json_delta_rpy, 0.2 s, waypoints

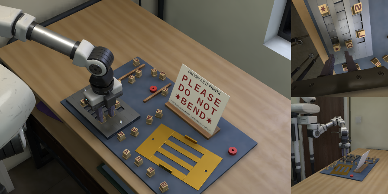R 578 -23 65, 0 0 -100, 96 -27 0, 30. Base. Camera -46 -636 1036, 56 41 -72, 59 -81 0

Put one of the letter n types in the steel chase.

{"arm": {"position": {"x": -10.0, "y": -53.1, "z": -1.3}, "rotation": {"roll": -0.1, "pitch": 0.2, "yaw": -1.7}}, "base": {"forward": 0.2, "left": 0.0, "turn_left": 0.0}}
